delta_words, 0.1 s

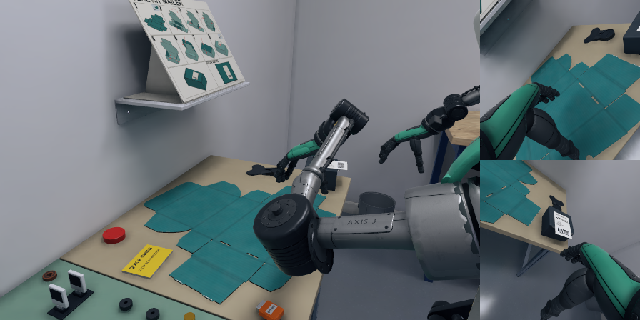R 506 393 969, 0 100 0, -74 0 68, 96, tips 15 -12 123, 21 106 124, 4 106 125, -13 107 122, -28 104 102. L 167 369 781, 0 100 0, 74 0 -68, 96, tips 15 12 123, 21 -106 124, 4 -106 125, -13 -107 122, -28 -104 102. Base. Camera 521, 0 37 93, 100 -1 0

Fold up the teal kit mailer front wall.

R right 0 close 4i497500500m500469492r500477499l501490504 L right 0 B500500500
